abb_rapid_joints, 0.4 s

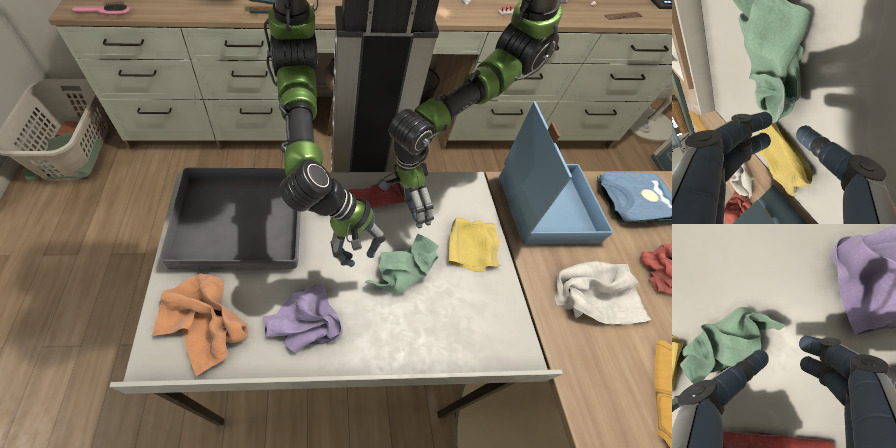R joints -4 -12 100 51 -82 76, 414 -84 117, 21 20 -96, 17 -97 -17, 30, tips 0 -24 145, 12 23 147, -12 23 147. L joints -56 -21 104 -3 -89 72, 295 79 84, 60 27 -75, -75 -13 -65, 24, tips 0 21 145, 12 -20 147, -12 -20 147. Torso joints 801. Base. Camera 828 -177 868, -55 5 -83, 4 100 3
T_ROB_R: MoveAbsJ [-4.4,-12.1,100.1,51.3,-82.4,75.8], vmax, fine, tool0;
T_ROB_R: g_MoveTo 29.9;
T_ROB_R: Set_thumb [0.0,-24.0,145.4];
T_ROB_R: Set_index [11.5,23.1,146.6];
T_ROB_R: Set_middle [-11.5,23.0,147.0];
T_ROB_L: MoveAbsJ [-55.5,-21.2,103.7,-3.2,-89.0,71.6], vmax, fine, tool0;
T_ROB_L: g_MoveTo 23.9;
T_ROB_L: Set_thumb [0.0,21.0,145.5];
T_ROB_L: Set_index [11.5,-19.9,146.9];
T_ROB_L: Set_middle [-11.5,-20.1,146.6];
Set_torso [800.5];
Set_base [0.0,0.0,0.0];

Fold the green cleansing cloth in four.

T_ROB_R: g_MoveTo 30.3;
T_ROB_R: Set_thumb [0.0,-24.4,145.1];
T_ROB_R: Set_index [11.5,23.5,146.6];
T_ROB_R: Set_middle [-11.5,23.3,147.7];
T_ROB_L: MoveAbsJ [-61.5,-20.2,97.9,-12.6,-86.7,67.9], vmax, fine, tool0;
T_ROB_L: g_MoveTo 23.8;
T_ROB_L: Set_thumb [0.0,21.3,145.6];
T_ROB_L: Set_index [11.5,-19.2,146.5];
T_ROB_L: Set_middle [-11.5,-19.6,146.5];
Set_base [-0.2,0.0,0.0];
